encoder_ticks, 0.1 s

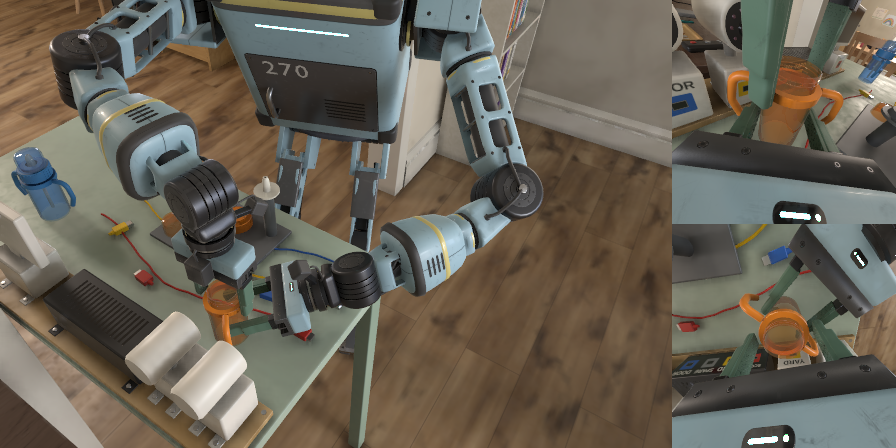R joints 118 7 -101 69 -85 81 -104, 572 -17 102, 0 -1 -100, 26 97 -1, 78. L joints 71 31 -68 88 119 -18 111, 568 -11 56, 37 -90 -21, -92 -38 0, 59. Torso joints 405. Base. Camera 1013 259 739, -70 -16 -70, -23 97 1
3389,2133,902,2831,1076,2969,864,78,2857,2397,1276,3044,3400,1849,3308,59,405,0,0,2048

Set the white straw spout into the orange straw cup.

3392,2133,904,2831,1078,2972,864,78,2856,2397,1276,3044,3400,1849,3307,53,405,0,0,2048
